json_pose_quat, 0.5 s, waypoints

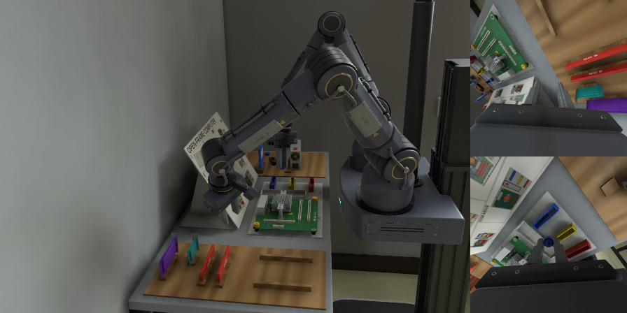R 373 -156 89, 0 24 -97, -64 -74 -18, 20. L 478 299 124, 0 -43 -90, 57 74 -36, 33. Base. Camera 257 1326 679, 18 -92 -35, -98 -17 -5
{"right": {"position": [0.373, -0.156, 0.089], "rotation": [0.112, -0.933, 0.340, 0.040], "gripper": 0.020}, "left": {"position": [0.478, 0.299, 0.124], "rotation": [0.064, 0.290, 0.931, -0.211], "gripper": 0.033}, "base": [0.000, 0.000, 0.000]}

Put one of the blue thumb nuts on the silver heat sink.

{"right": {"position": [0.369, -0.124, 0.120], "rotation": [0.210, -0.757, 0.596, 0.165], "gripper": 0.014}, "left": {"position": [0.421, 0.264, 0.147], "rotation": [-0.008, -0.007, 0.934, -0.357]}}
